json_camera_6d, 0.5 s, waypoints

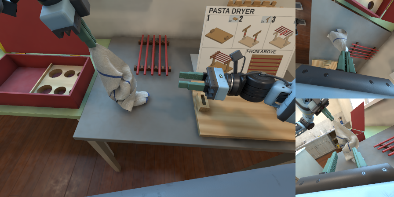R 111 -60 449, -98 -12 17, 21 -64 74, 45. L -150 -150 371, 17 35 92, -10 -92 37, 2. Base. Head -8 53. Camera 502, 0 -60 -80
{"right": {"position": [0.111, -0.060, 0.449], "rotation": [-0.020, -0.758, -0.652, 0.211, -0.640, 0.739], "gripper": 0.045}, "left": {"position": [-0.150, -0.150, 0.371], "rotation": [-0.980, 0.158, 0.121, -0.103, -0.924, 0.368], "gripper": 0.002}, "base": [0.000, 0.000, 0.000], "head": [-0.138, 0.924]}

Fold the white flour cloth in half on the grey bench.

{"right": {"position": [0.103, -0.057, 0.451], "rotation": [-0.067, -0.724, -0.686, 0.171, -0.686, 0.707], "gripper": 0.045}, "left": {"position": [-0.133, -0.201, 0.302], "rotation": [-0.824, -0.459, 0.334, 0.517, -0.849, 0.108], "gripper": 0.000}, "base": [0.000, 0.000, 0.000], "head": [-0.139, 0.923]}
